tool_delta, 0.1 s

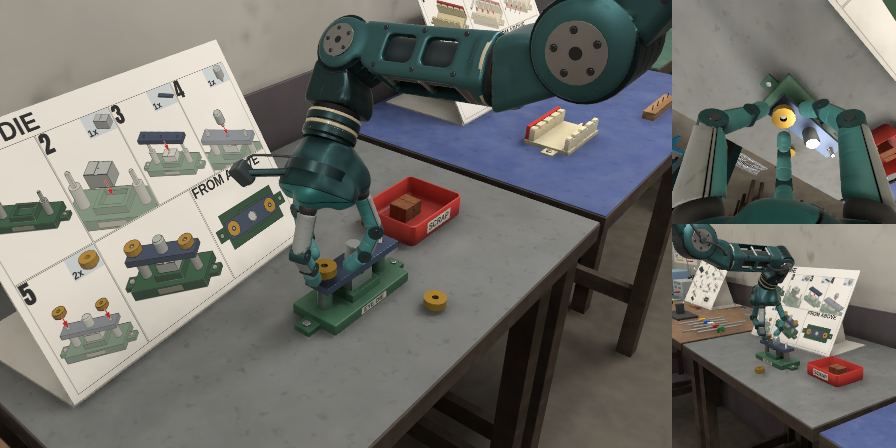R -12 467 686, 0 100 0, 46 0 89, 41, tips 0 -29 152, 25 14 152, -25 14 152. Base. Camera 549, 0 52 86, 100 0 0

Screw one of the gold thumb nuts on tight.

R501500498500499448501t500499500i500500500m499501500 B500500500
